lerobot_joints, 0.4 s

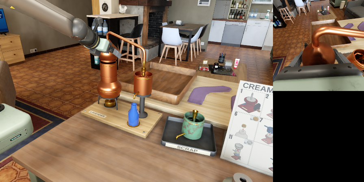R joints 0 21 62 111 44 14 106, 317 526 277, 4 82 -57, 100 -4 0, 100. Torso joints 409. Base. Camera 834 -179 499, -42 80 -43, 88 47 3
{"j1.pos": 0.0, "j2.pos": 20.7, "j3.pos": 62.4, "j4.pos": 111.3, "j5.pos": 44.1, "j6.pos": 14.4, "j7.pos": 106.4, "grip.pos": 90, "t1.pos": 408.5, "forward.pos": 0.0, "left.pos": 0.0, "turn_left.pos": 0.0}

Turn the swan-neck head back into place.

{"j1.pos": 0.4, "j2.pos": 22.0, "j3.pos": 63.3, "j4.pos": 112.2, "j5.pos": 44.3, "j6.pos": 12.6, "j7.pos": 104.9, "grip.pos": 81, "t1.pos": 408.7, "forward.pos": 0.0, "left.pos": 0.3, "turn_left.pos": 0.0}
